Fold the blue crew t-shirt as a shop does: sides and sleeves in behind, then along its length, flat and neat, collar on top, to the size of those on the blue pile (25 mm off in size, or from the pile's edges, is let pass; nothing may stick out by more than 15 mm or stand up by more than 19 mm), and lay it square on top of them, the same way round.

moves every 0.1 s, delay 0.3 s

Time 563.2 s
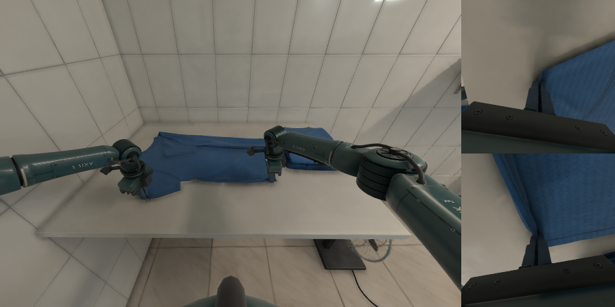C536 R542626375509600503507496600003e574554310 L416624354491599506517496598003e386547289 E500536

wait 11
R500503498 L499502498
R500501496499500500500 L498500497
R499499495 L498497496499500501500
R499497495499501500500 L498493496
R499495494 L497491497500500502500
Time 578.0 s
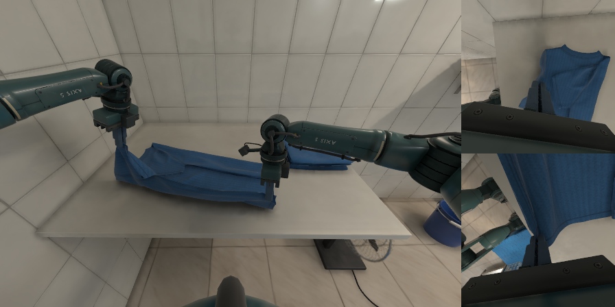C536 R529602333504598481528517594003e590545305 L409574366470596501528508596003e398527297 E500536

R502501506498500501500 L504506511500500498500
R502501505498500500500 L503506510501500498500
R502501504498500500500 L502505508
R502501503 L501503506500500499500
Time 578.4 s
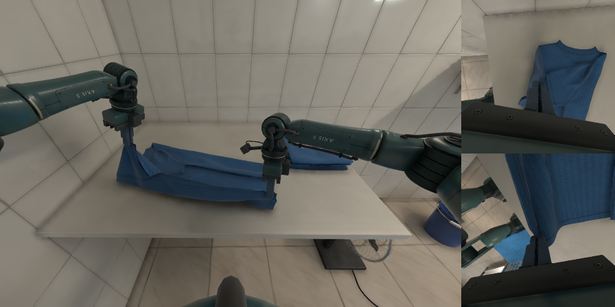C536 R530602336502597477528521594003e590545305 L410577372474596502528506596003e403528300 E500536

R501500502 L501501504
R500500500499500500500
hold
R500500500
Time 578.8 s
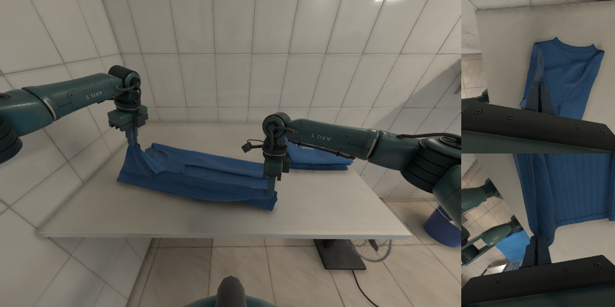C536 R531603338502597475528523593003e589546305 L411578375476597502528505596003e406530302 E500536

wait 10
R500500499 L500500499 B501500500
R500500498 L500500498 B502500500
R500500496 L500500496 B504500500
R500500494 L500500494 B506500500
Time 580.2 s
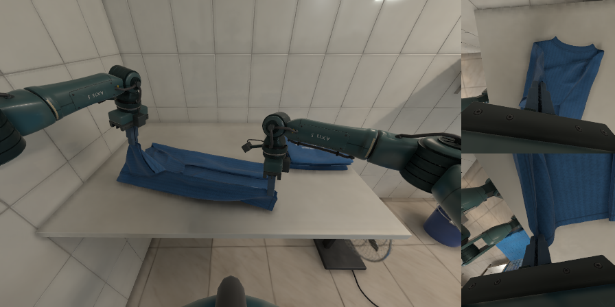C536 R531603338502597475528524593003e589546305 L411578375476597502528505596003e406530302 E500536

R500500493 L500500493 B507500500
R500500492 L500500492 B508500500
R500500490 L500499490 B510500500
R500500488 L500500489 B512500500
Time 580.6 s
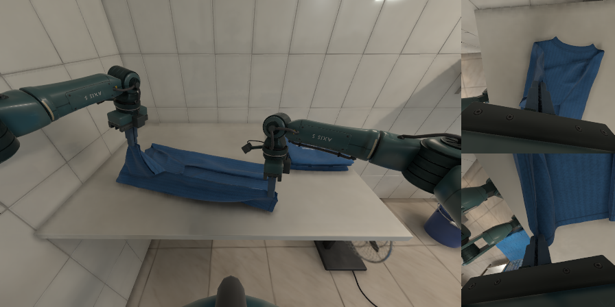C536 R531602336502597475528524593003e590546305 L411578373475597502528505596003e403529301 E500536

R500500488 L500501488 B513500500
R500500487 L500500486 B513500500
R500500485e506497497 L500499485 B514500500
R500500484 L500500485e488496489 B515500500
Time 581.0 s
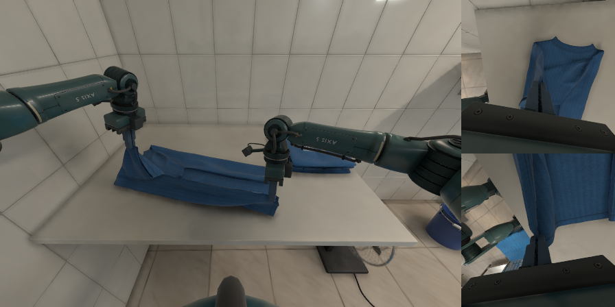C536 R531603331502597475528524593003e592546304 L411579369475597502528505596003e398529298 E500536

R500500485 L500500485 B516500500
R501500484 L500500484 B516500500
R501500483 L500500484 B516500499
R500500483 L500499484 B516500499
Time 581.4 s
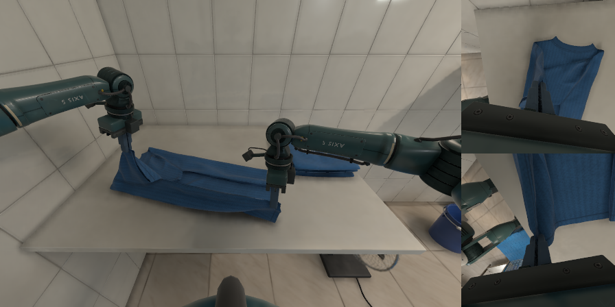C536 R531602325502597475528523593003e595545303 L411578362475597502528505596003e393527294 E500536

R500500484 L500499484 B516500500
R500500485 L500500484 B515500500
R500500486 L500500485 B514500500
R500500486 L500500486 B514500500
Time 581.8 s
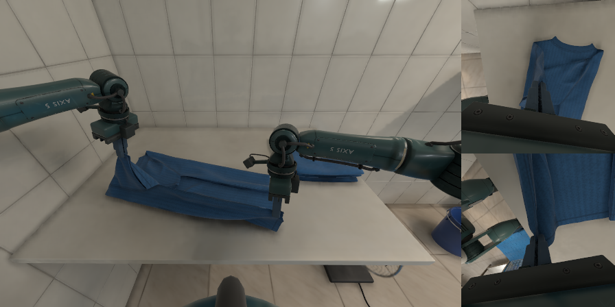C536 R531602317502597475528524593003e598545301 L411578355475597502528505596003e388528289 E500536

R500500487 L500500488 B513500500
R500500489 L500500489 B512500500
R500500489 L500500490 B510500500
R500500491 L500500491 B509500500
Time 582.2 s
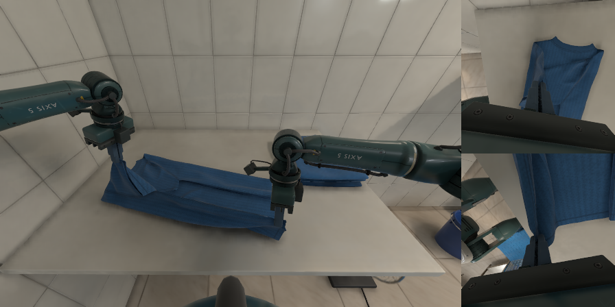C536 R531602311502597475528523593003e600545300 L411578349475597502528505596003e384528285 E500536

R500500493 L500500492 B507500500
R500500494 L499500494 B506500500
R500499495 L500500496 B504500500
L500499498
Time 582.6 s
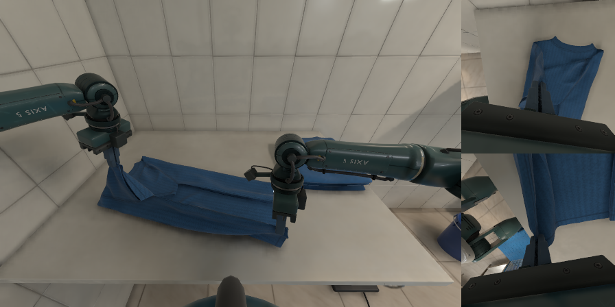C536 R531602307502597475528524593003e601545298 L412578345475597502528505596003e382528282 E500536

hold
hold
hold
hold
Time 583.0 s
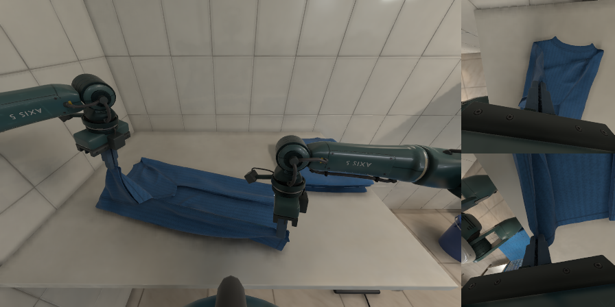C536 R531602305502597475528524593003e601545298 L411578343475597502528505596003e381528281 E500536

hold
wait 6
R500501501499500500500 L501501502499500500500
R500502502498500501500 L502503505498499500500
R501503502497500501500 L502504508497498500500
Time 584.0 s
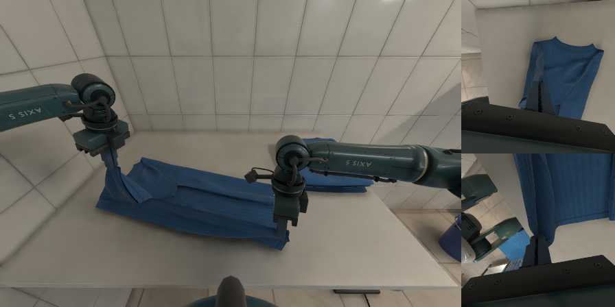C536 R531602305502597475528524593003e601545298 L411578343475597502528505596003e381528281 E500536

R501503503497500501500 L503505509496498500500
R500503503497500501500 L503507510495498500500
R500504503496500501500 L503508511495498500500
R500505504495500501500 L504508512496497500500
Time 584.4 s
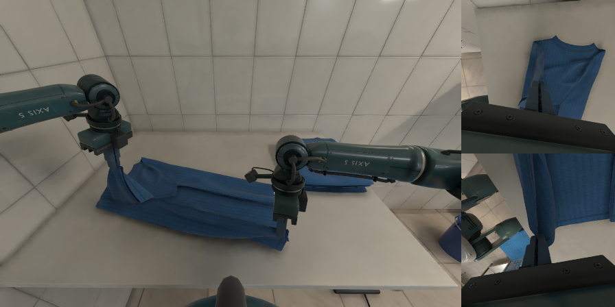C536 R531603306501596472527527592003e601546298 L412579346476597498526509596003e385528285 E500536

R500505504495500502500 L504509512495497500500
R500506504496500502500 L504511512495497500500
R500506504496500501500 L505512513496497499500
R500506503495500501500 L504513513496497499500
